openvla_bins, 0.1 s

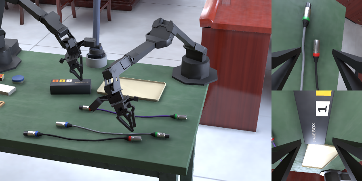R -229 -67 1908, 34 83 45, -9 -45 89, 66. L -14 128 1603, 37 92 10, -11 15 -98, 66. Camera 927, 0 -88 -48

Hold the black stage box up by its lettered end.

128 129 129 128 129 128 255 128 130 129 128 128 127 227
